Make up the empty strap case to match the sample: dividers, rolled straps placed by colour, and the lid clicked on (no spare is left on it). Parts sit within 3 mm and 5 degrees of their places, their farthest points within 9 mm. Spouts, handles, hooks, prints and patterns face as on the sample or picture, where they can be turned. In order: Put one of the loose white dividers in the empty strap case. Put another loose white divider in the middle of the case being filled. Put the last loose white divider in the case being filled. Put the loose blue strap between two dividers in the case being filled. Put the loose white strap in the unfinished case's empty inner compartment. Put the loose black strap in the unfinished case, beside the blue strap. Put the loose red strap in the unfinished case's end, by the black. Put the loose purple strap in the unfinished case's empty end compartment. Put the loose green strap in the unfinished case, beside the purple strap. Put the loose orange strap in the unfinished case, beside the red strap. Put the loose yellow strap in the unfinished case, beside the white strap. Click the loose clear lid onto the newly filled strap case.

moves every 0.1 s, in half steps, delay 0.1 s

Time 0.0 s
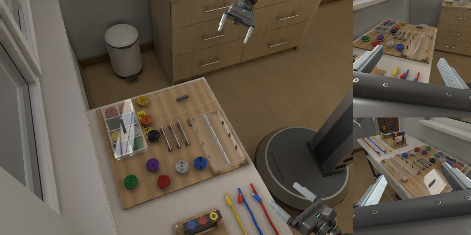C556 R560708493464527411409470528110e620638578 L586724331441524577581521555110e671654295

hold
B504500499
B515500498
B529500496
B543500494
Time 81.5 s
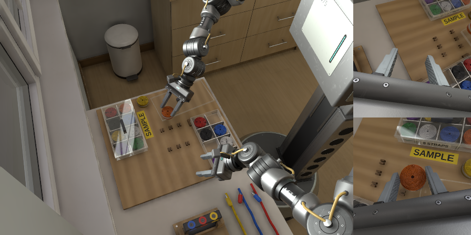C556 R494755430451570448427499568052e545687526 L523738360432571519526500596056e588661288

R615496501498476499500
R612498501500476500500
R617506502500476500500 L500500500
R615510501500478500500
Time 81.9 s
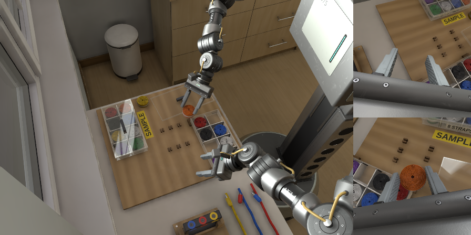C556 R520753430461570440416500554052e552688536 L523738360432571519526500596056e588661288

R607518502500480500500
R594524502500482500500
R564528501498488499500
R531526500
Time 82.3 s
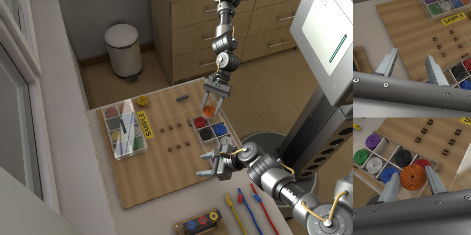C556 R540757431470570436409500542052e558693539 L523738360432571519526500596056e588661288

R508518499500498500500
hold
hold
hold
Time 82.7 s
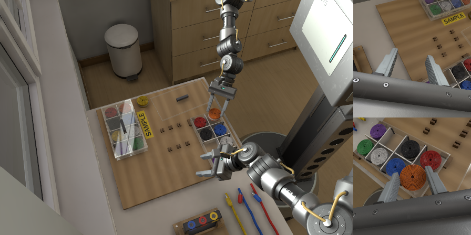C556 R543760431471570435409500541052e560694539 L523738360432571519526500596056e588661288

R500508503
R499518504
R499530504
R499534502500502500500
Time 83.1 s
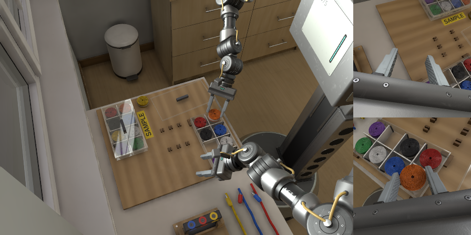C556 R542763431471570435409500541052e560694539 L523738360432571519526500596056e588661288

R502530501
R500520500500500500510
R500510500500500500505
hold
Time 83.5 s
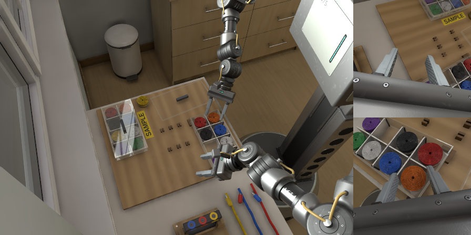C556 R542768431470570435409500541061e562697538 L523738360432571519526500596056e588661288

hold
hold
hold
R496482502
R483464505500502500513
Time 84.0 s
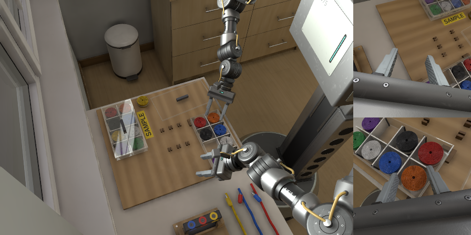C556 R542768431470570435409500542057e562697538 L523738360432571519526500596056e588661288

R449454515500506500500e469460513
R417456526500508500500
R395466533500512500500
R387476534500512500500
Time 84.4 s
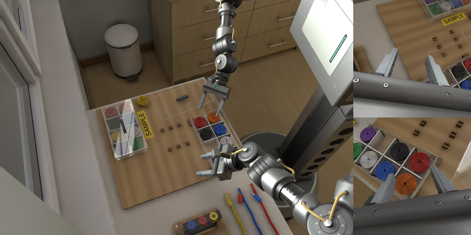C556 R534760434468570436410500544070e557691540 L523738360432571519526500596056e588661288

R383484536501514498500
R384488535501512498500
R384494535500514500500
R387498534500512500500
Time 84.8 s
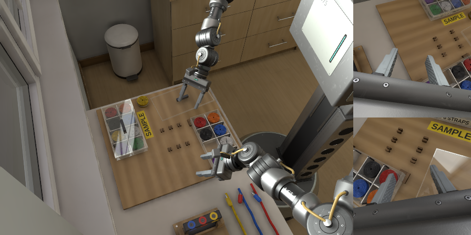C556 R508756442463571440415501553070e550683540 L523738360432571519526500596056e588661288

R383502536502514501500
R384504537502514501500
R386508536500514500500
R388512536500512500500
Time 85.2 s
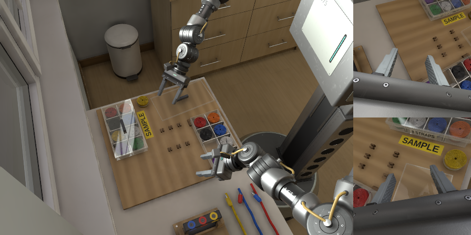C556 R487757448458571443420500560070e546681536 L523738360432571519526500596056e588661288

R391522532500512500500
R402530531502512501500
R434532521
R466528511502504501500
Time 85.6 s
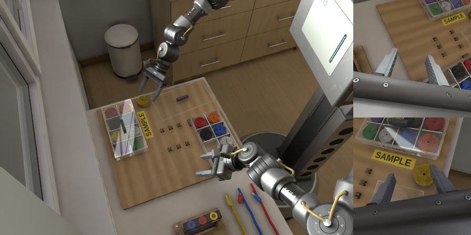C556 R464762455453570447425501567070e540682523 L523738360432571519526500596056e588661288

R490518502
R499508502
hold
hold
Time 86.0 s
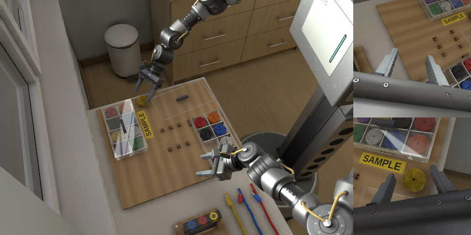C556 R461765456453571447426500567070e540683521 L523738360432571519526500596056e588661288

R501506498
R501514498
R501518498
R502520501
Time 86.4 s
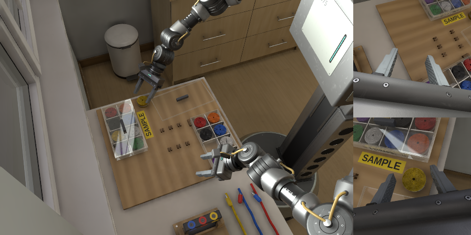C556 R461767455452571448426500567070e540684519 L523738360432571519526500596056e588661288

R503520500
R503520500
hold
R499504502
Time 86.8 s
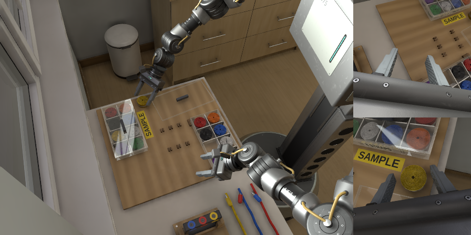C556 R462771456453571448426500567070e541686517 L523738360432571519526500596056e588661288

hold
R500500500500500500480
hold
hold
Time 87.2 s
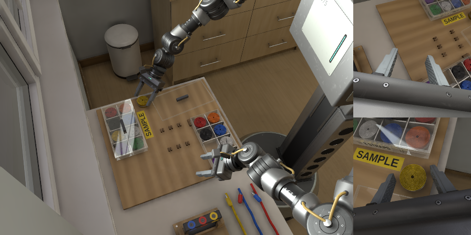C556 R462771456452571448426500567067e541686517 L523738360432571519526500596056e588661288

hold
hold
R500498500500500500495
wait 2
R500500500
R500498500499500502490
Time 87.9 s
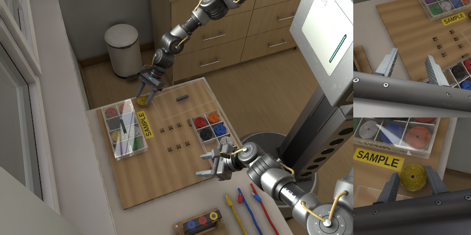C556 R462771456452571448426500567053e541686517 L523738360432571519526500596056e588661288

R501482498
R507464495500500500500
R526446480500498500500
R551440459500494500500
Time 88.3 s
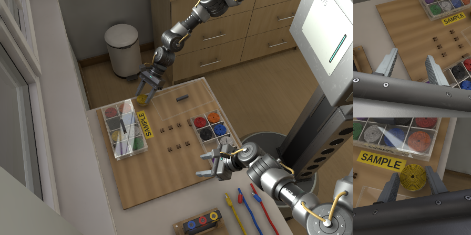C556 R463765454452570447426500567053e541683522 L523738360432571519526500596056e588661288

R571446444500492500500
R581456435498492499500
R586470433498492499500
R587478431500490500500e502500504
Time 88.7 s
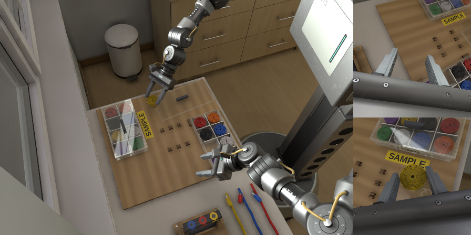C556 R477756444455570445423500564053e542681528 L523738360432571519526500596056e588661288

R588484430500490500500
R589486428500490500500
R591490427500490500500
R591494427500490500500
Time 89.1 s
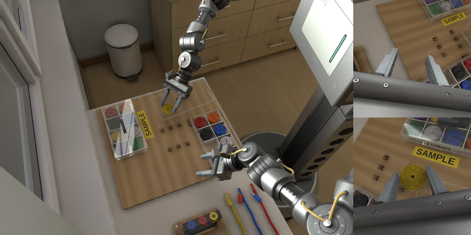C556 R496752428458570442419499558053e543683527 L523738360432571519526500596056e588661288

R591496427498492499500
R588498430498492499500
R591502430500490500500
R591504430500490500500
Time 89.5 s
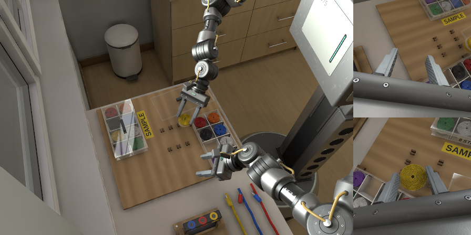C556 R512752416462570440416500554053e543687522 L523738360432571519526500596056e588661288

R591510430500492500500
R587514431500492500500
R583522433500492500500
R572530443500492500500
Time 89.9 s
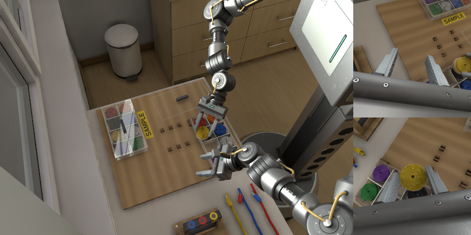C556 R532755400466570438412500548053e547696509 L523738360432571519526500596056e588661288

R549532462
R524526483
R508516496
hold
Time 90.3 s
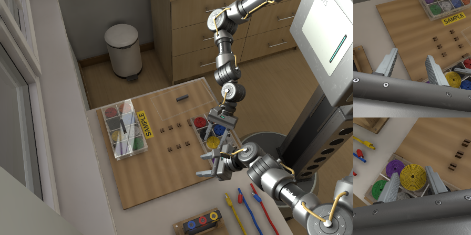C556 R539760395467570437411500546053e550701504 L523738360432571519526500596056e588661288

hold
R500500500
hold
R500504500
R499514502
R502526501500498500500
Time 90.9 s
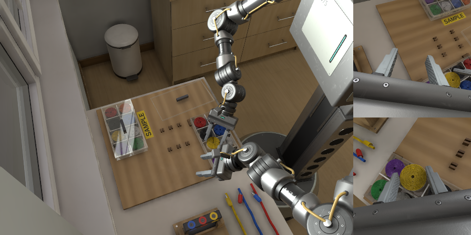C556 R539761395467570437411500546053e550701504 L523738360432571519526500596056e588661288

R502534501
R500534500
R500526500
R500516500500500500510
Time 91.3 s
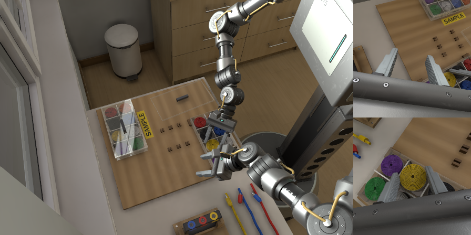C556 R539767395468570437411500545053e552703503 L523738360432571519526500596056e588661288

R502508501500500500504
hold
hold
hold
